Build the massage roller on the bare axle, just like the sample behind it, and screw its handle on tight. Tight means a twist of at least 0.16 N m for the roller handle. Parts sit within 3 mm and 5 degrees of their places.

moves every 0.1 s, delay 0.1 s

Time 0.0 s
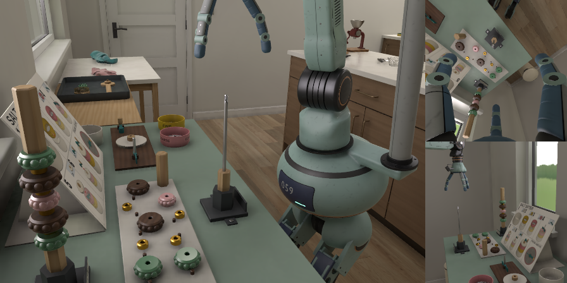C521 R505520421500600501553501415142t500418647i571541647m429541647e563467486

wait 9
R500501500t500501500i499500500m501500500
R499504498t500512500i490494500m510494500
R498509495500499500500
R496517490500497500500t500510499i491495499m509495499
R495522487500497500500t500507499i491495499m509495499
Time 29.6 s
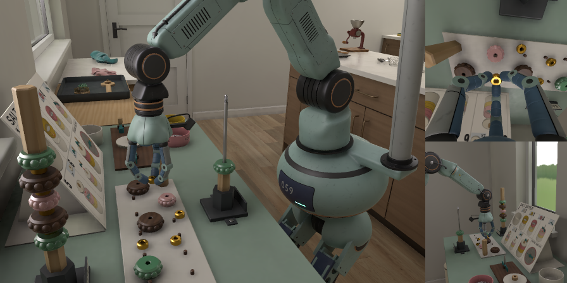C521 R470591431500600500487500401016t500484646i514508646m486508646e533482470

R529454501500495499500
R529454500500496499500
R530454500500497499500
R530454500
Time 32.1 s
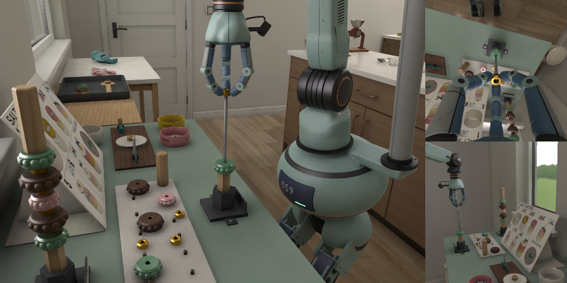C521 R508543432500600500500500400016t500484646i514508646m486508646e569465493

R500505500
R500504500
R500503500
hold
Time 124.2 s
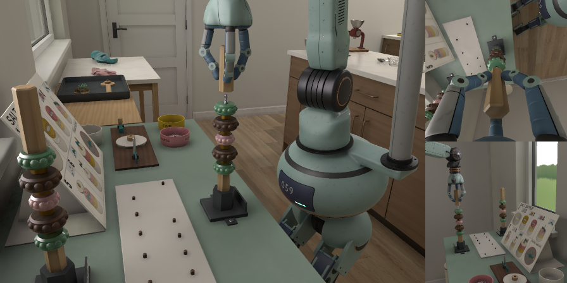C521 R508536432500600500591500458020t500483647i516509646m483510647e570465494

R500501500
R500504500
R500505499
R499505499
R500505500
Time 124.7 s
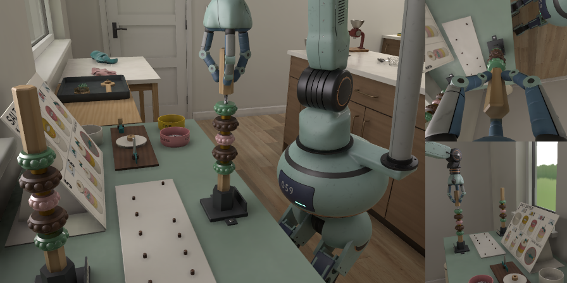C521 R508537432500600500591500458020t500483647i516509646m483510647e569465494

R500505500
R500505500
R500505500
R500505500
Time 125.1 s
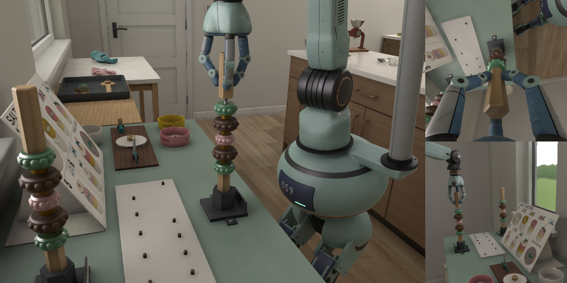C521 R508539432500600500591500458020t500483647i516509646m483510647e569465493

R500505500
R500505500
R500500500t500514493i482491490m518489490
hold
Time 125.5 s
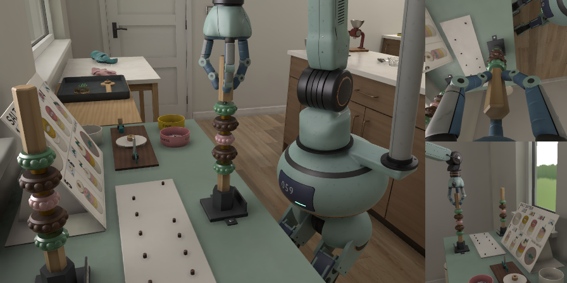C521 R508540432500600500591500458020t500483646i516509646m483510647e569465493

hold
hold
hold
hold
R500500500500523500500i483491491
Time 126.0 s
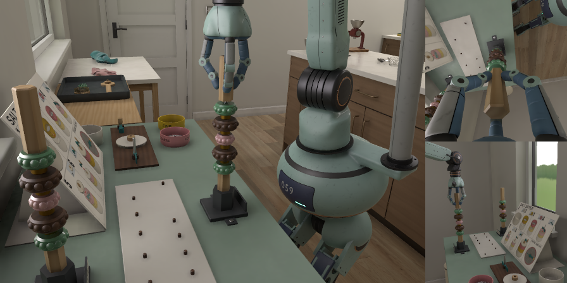C521 R508540432500600500591500458020t500483646i516509646m483510647e569465493

R500500500500545499500t500516492i480489488m521488488
R500500500500553499500t500517491i478488487m523486487
R500500500500554500500t500520489i475486484m525485484
R500500500500554500500t500522487i473485481m527483481
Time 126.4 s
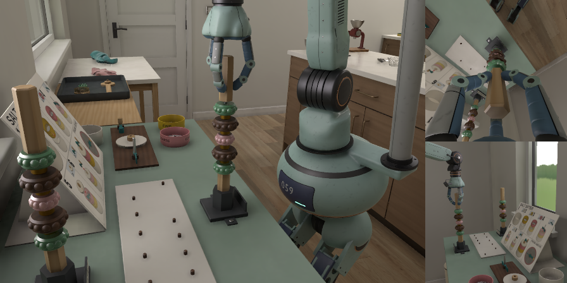C521 R508540432500600500549500413020t500483646i516509646m484510647e569465493

R500500500500555499500t500523487i471485480m528482480
R499500500500555499500
R499500500500554500500t500522487
R500500500500553500500
